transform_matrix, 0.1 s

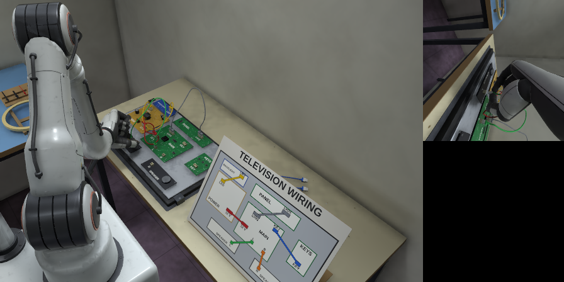R 427 457 63, 77 0 -64, 3 100 4, 0, tips 25 53 154, 26 79 157, 9 64 89, -15 61 79, -31 59 72. Base. Camera 9 -507 967, 47 58 -67, 78 -63 0
matrix: -0.640 0.032 0.768 0.427 0.051 0.999 0.001 0.457 -0.767 0.040 -0.641 0.063; gripper: 0.000; thumb: 0.025 0.053 0.154; index: 0.026 0.079 0.157; middle: 0.009 0.064 0.089; ring: -0.015 0.061 0.079; little: -0.031 0.059 0.072
base: 0.000 0.000 0.000

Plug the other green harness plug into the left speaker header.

matrix: -0.623 0.051 0.780 0.427 0.094 0.995 0.011 0.456 -0.776 0.080 -0.625 0.060; thumb: 0.027 0.063 0.150; index: 0.028 0.069 0.152; middle: 0.009 0.063 0.089
